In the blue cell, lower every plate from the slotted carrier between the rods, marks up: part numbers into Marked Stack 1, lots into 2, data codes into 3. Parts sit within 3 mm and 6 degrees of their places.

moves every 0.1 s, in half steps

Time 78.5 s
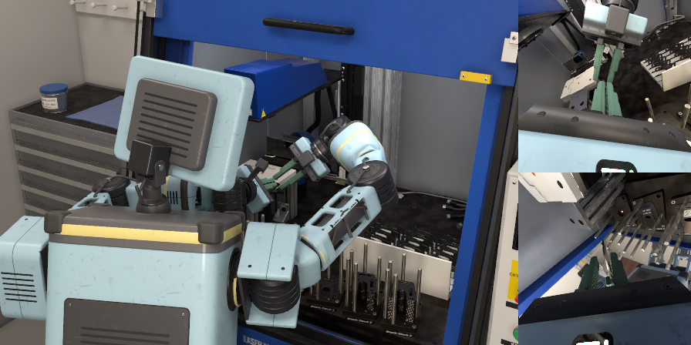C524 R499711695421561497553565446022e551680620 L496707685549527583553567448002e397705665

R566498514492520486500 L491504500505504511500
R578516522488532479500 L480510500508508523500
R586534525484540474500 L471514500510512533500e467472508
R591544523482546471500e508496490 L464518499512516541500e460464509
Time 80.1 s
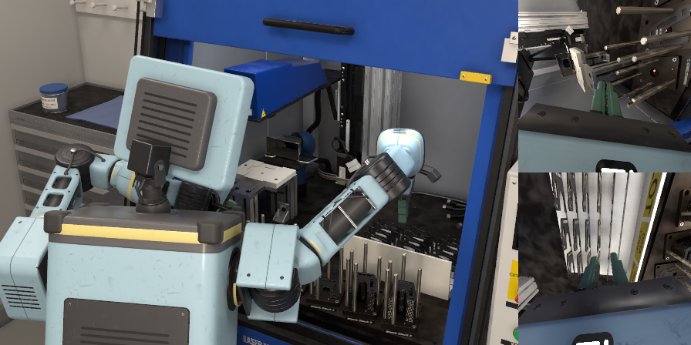C524 R584737687509600502467505406022e554673613 L469723686539549578449582474002e375685666

R592516437482546469500
R584516434482544471500 L500498500500500500500
R571518438484538474500
R548524456489528481500
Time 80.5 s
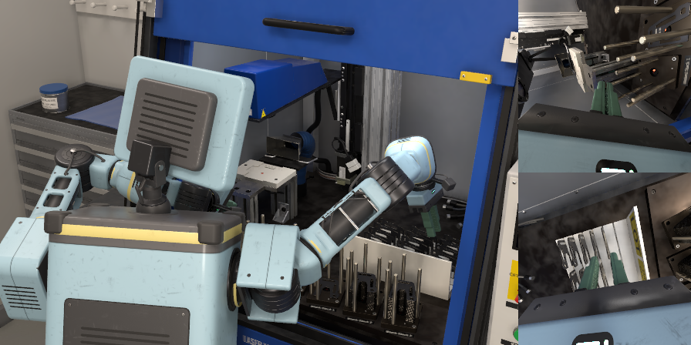C524 R601741673526595485440504420022e556675611 L469723685539549578449582474002e375685666

R528526474492516488500
R512516488
R503506497
hold
R498500501500500500500
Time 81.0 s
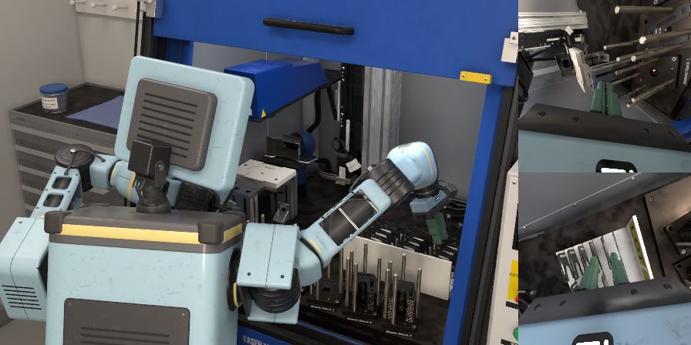C524 R603744671529594481437504422022e556676612 L469723685539549578449582474002e375685666

L500502500
R503508501500496500500 L500506500
R506518499498492501500 L499516503
R509532496495486504500 L499536503502500499500
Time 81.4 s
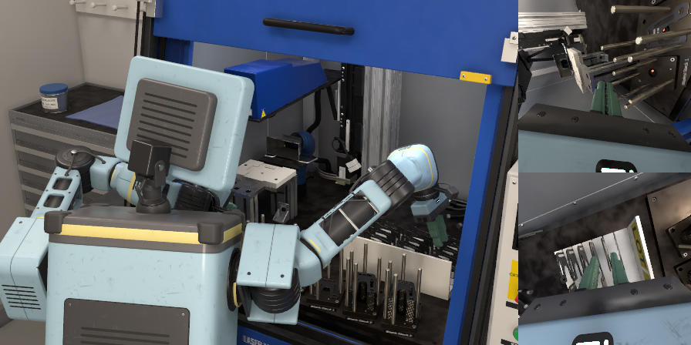C524 R604747671529594482440503420022e557677612 L469725686539549578449582475002e375686667

R513542494495484504500 L499556503
R516550493496488502500 L501574502501498497500e511542506
R516552493498494501500 L501584502500496491500e513552505
R516550491 L502588504501490478500e513574505
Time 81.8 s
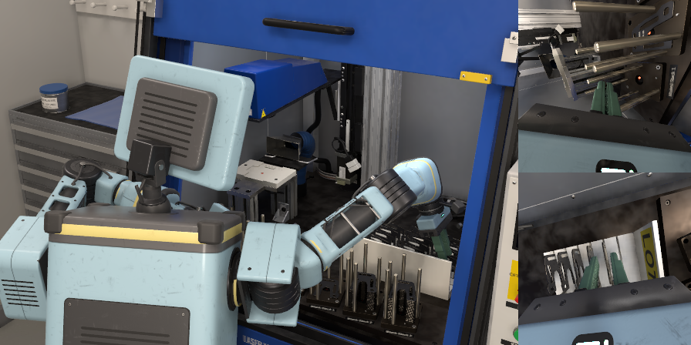C524 R607758669529594482446500416022e558682613 L469742686540546579454585474002e377695668

R514546492 L502588505501484464500e510596502
R510532493 L505580506503482457500e509600496
R507522497 L504572509503482457500e509594491
R505514496 L502552505501486469500e507568490
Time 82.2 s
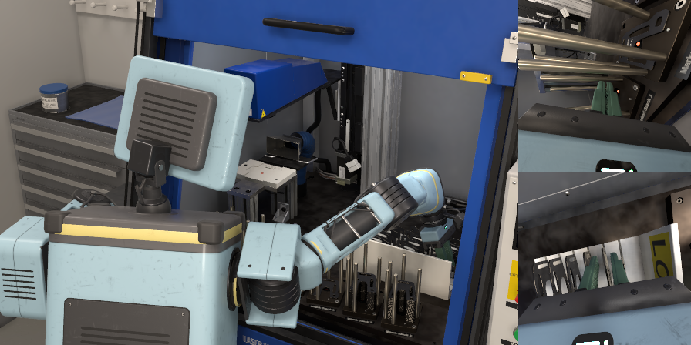C524 R609764668529594482446500416022e559687613 L470759688541533585484594471002e379715668

L501532502501492482500
L501512502500496491500
R500502500500500500478 L503508501500498496514
hold
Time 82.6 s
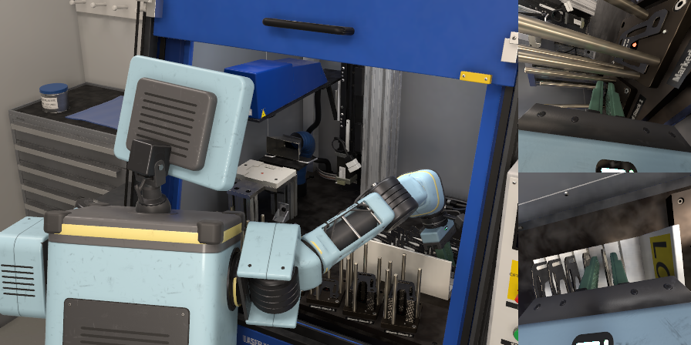C524 R609764668529594482446500416015e559687613 L470761688540530587492595471014e379721666

L500500500
hold
R498498501 L500500500
R498488501 L504500494
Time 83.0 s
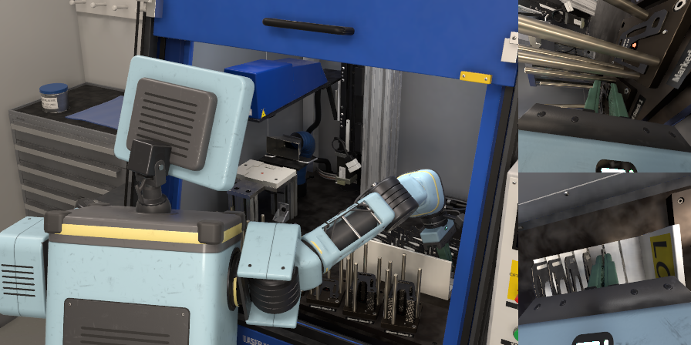C524 R609764668529594482446500416003e559687613 L470761688540530587492595471016e379721666

R500470500 L507500486
R499436498 L511498475
R497408499 L513494470
R493390508501496502500 L507476473
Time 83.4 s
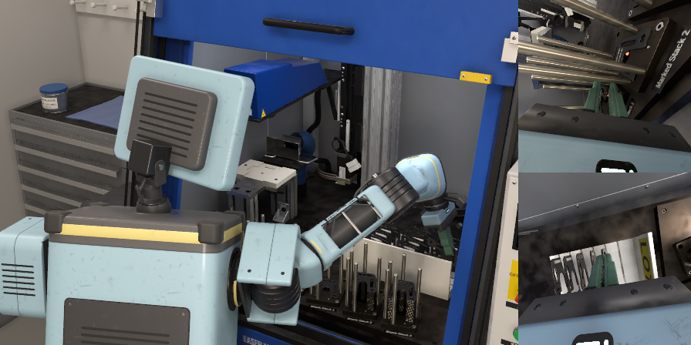C524 R609749668529594482447500415003e559680611 L472761683540530587491595471016e382722666

R482392519504490505500 L502452479500500500503e507472506
R458410543511478510500 L497418488e500452509
R432434563517464514500 L499392494e496438511
R411454575521456517500 L501380497498500501500e493432510
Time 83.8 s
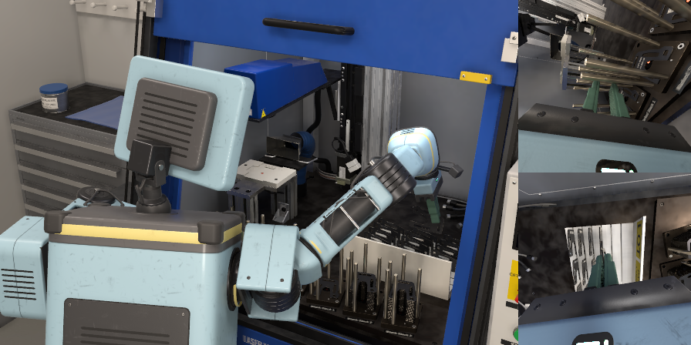C524 R598731679524597497465506407003e556672609 L472741680540530586491595471019e383713667

R397466579524452520500 L504382498496504500500e492434506
R388474572524452520500 L515398500485508496500e485448505
R382478564524454520500 L526420499474514490500e483464501
R378478555524454520500 L536436497466518487500
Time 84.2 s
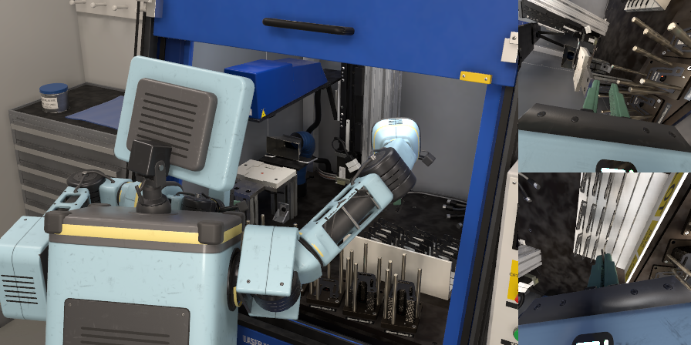C524 R573725693507598520497520402003e556667607 L476721680548540578493590458019e380702668

R374482546522454521500e509500487 L542446496462522484500
R370482537522456521500e510504489 L544452496460524483500
R368482529522456519500e508504490 L542450496458524484500
R366482519522456519500 L541450495460524483500
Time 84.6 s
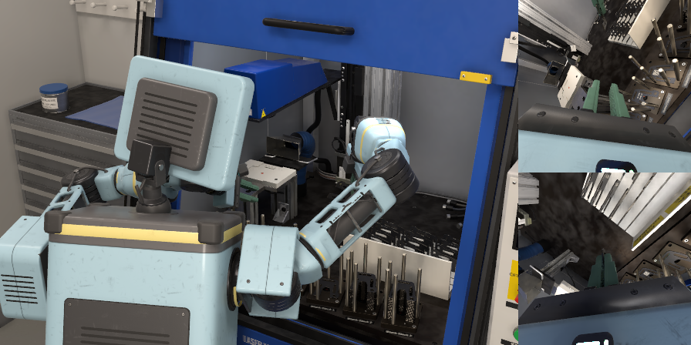C524 R545721701485593534525537410003e557667605 L486710679565554554493574433019e378700668

R363480511522458519500 L539450494462522484500
R363482502522458519500 L528464494470516487500
R366482495522458519500 L520474495481512491500
R368482485520460520500 L510488498491506495500
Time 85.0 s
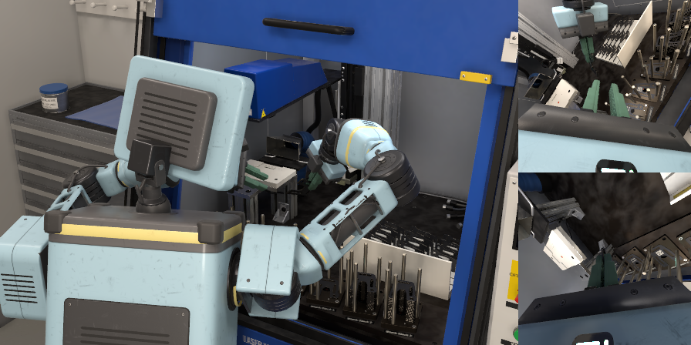C524 R516717700462583540544554429003e558668604 L491703678574557535491561421019e379700668

R373482476519460518500
R393484476517466514500
R416488479512474512500 L500500500500500500500
R455494487506486508500
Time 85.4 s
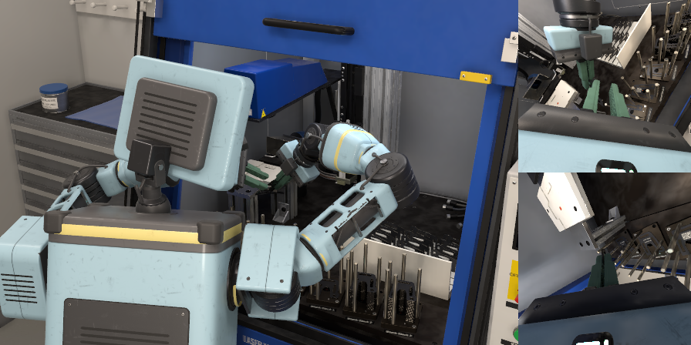C524 R495713696445575538553566446003e558669604 L491703678574557535491560421019e380700668

R485498496
hold
R500500500500500500500
L500502500
L502504505504492494500
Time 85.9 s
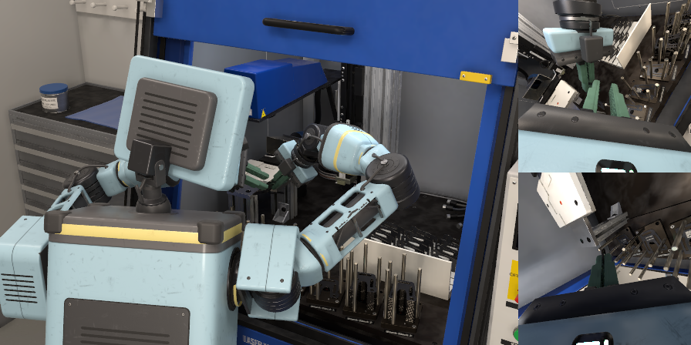C524 R494713695445574538553567447003e559670605 L492703678574557535491560421019e380701668

L505506511507482486500
L510508517513470475500
L513510525518460466500
L514512527521456460500
